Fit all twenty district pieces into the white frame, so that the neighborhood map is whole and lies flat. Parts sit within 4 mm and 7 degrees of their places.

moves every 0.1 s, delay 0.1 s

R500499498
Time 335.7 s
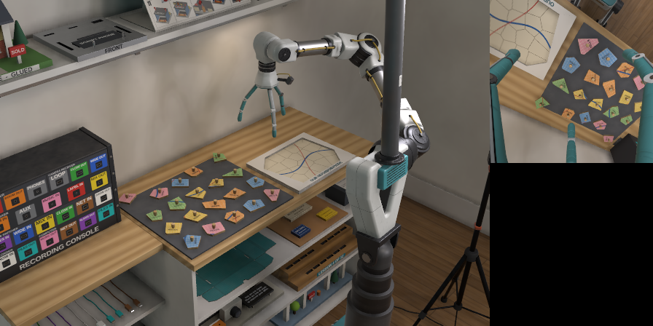C532 R522765736500600500431500428175t500404700i583548700m417548700e609707762

R503500501500499500500t500506500i495497500m505497500
R506501505500497500500t500512500i490494500m510494500
R515504515500492500500t500512500i490494500m510494500
R524508526500487500500t500511500i491495500m509495500
R535513538500482500500t500511500i490495500m510495500e537521525
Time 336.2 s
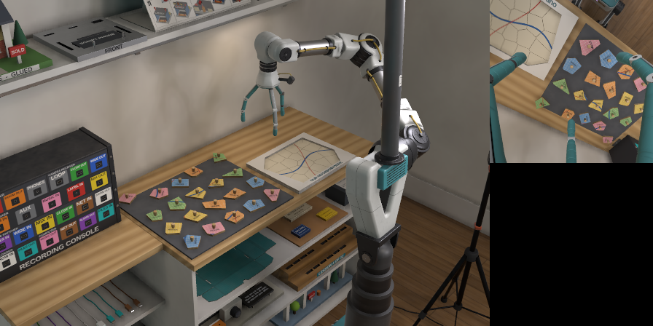C532 R524765738500600500433500426156t500416700i573542700m427542700e610708764

R542516547500478500500t500506500i496498500m504498500e546526528
R548517552501476500500t500509501i488493502m512493502e552528527
R550518554501474500500t500502500i499499500m501499500e553531525
R550519555501474500500t500502499i498499499m502499499e553531521
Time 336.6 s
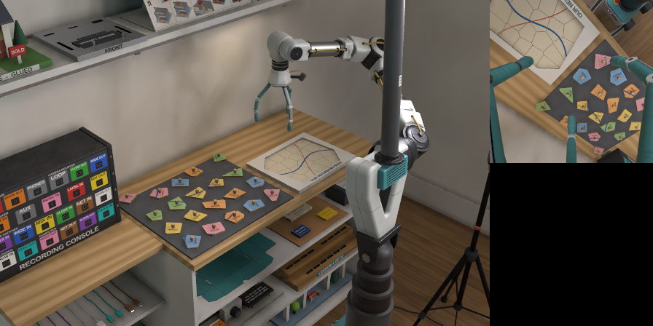C532 R536770752500600499451499413134t500427700i564537700m436537700e624715772

R550519555500473499500t500508500i491495500m509495500
R551519555500473499500t500522500i474485500m526485500
R551518555501473499500t500502500i497498500m503498500
R551518555501473500500t500489500i512507499m488507499e549531507
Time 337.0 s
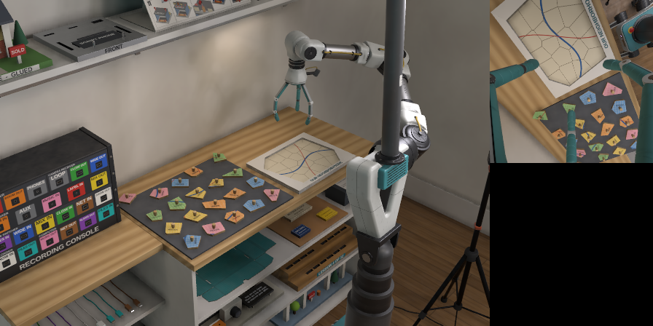C532 R552776770500600499479499402105t500439700i550529701m450529701e641725778

R550518555501474500500e548527503
R548517553501475500500t500495499
R544516548501477499500
R536513539501481499500
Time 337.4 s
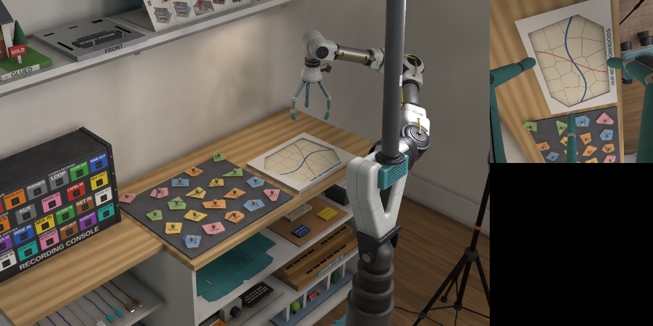C532 R568783788499600499507500400129t500429700i561536700m439536700e656734780

R526509528501486499500
R516505517501491500500
hold
hold
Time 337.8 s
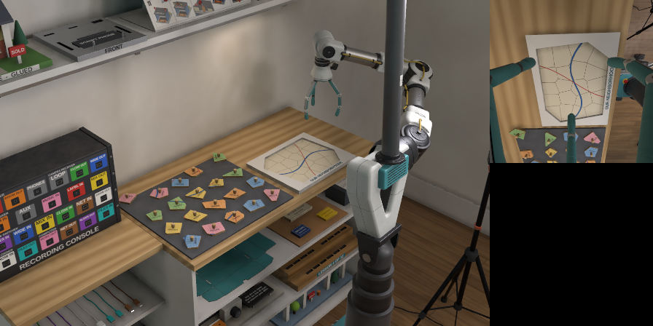C532 R577786799500600500525500403129t500429699i562536700m438536700e663740780

hold
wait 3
R500498498
R500497497
hold
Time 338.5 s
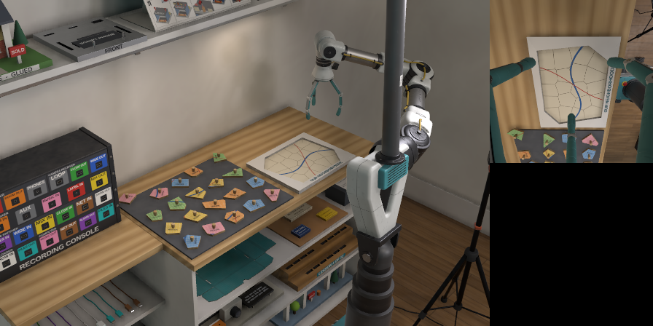C532 R578787800500600500527500404129t500429699i562536700m438536700e664740780

hold
R500498497
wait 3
R500499499
R499505499e496517505
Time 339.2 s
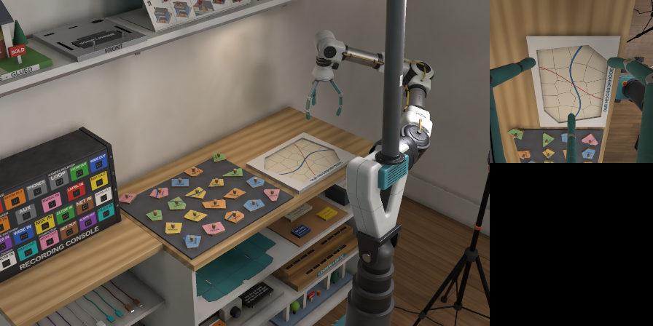C532 R578786800500600500527500404129t500429699i562536700m438536700e664740780

R499514499499500499500e493537509
R499525499e490556512
R499533500e489565513
R500535500e492562511
